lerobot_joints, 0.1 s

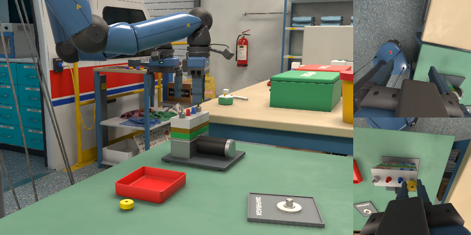R joints -25 24 79 0 -104 -138, 536 -7 165, 0 0 -100, 30 96 0, 25. L joints -2 2 107 0 -109 60, 445 200 151, 0 0 -100, 85 -53 0, 94. Torso joints 801. Base. Camera 386 -1166 347, 7 98 -20, 100 -7 0
{"right_j1.pos": -24.6, "right_j2.pos": 24.4, "right_j3.pos": 79.2, "right_j4.pos": 0.0, "right_j5.pos": -103.5, "right_j6.pos": -138.1, "right_grip.pos": 27, "left_j1.pos": -2.4, "left_j2.pos": 2.4, "left_j3.pos": 107.1, "left_j4.pos": 0.0, "left_j5.pos": -109.3, "left_j6.pos": 60.3, "left_grip.pos": 100, "t1.pos": 800.9, "forward.pos": 0.0, "left.pos": 0.0, "turn_left.pos": 0.0}

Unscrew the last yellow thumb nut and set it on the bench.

{"right_j1.pos": -24.6, "right_j2.pos": 24.5, "right_j3.pos": 79.1, "right_j4.pos": 0.0, "right_j5.pos": -103.4, "right_j6.pos": -140.2, "right_grip.pos": 17, "left_j1.pos": -2.4, "left_j2.pos": 2.4, "left_j3.pos": 107.1, "left_j4.pos": 0.0, "left_j5.pos": -109.3, "left_j6.pos": 60.3, "left_grip.pos": 100, "t1.pos": 800.9, "forward.pos": 0.0, "left.pos": 0.0, "turn_left.pos": 0.0}
